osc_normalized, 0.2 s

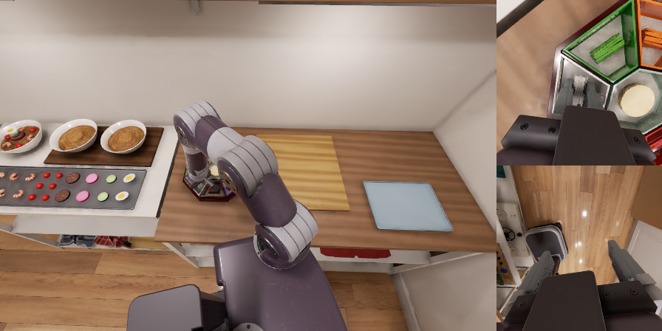R 379 -444 253, 0 0 -100, 0 -100 0, 94. L -168 562 30, -16 26 -95, 85 52 0, 23. Base. Head 78 56. Camera -46 71 843, 12 55 -83, 98 -21 0

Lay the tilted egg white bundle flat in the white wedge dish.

[0.000, 0.000, 0.000, 0.000, 0.000, 0.000, -1.00, -0.003, -0.002, -0.017, -0.001, -0.001, -0.007, 0.55, 0.000, 0.000, 0.000, 0.000, 0.000]
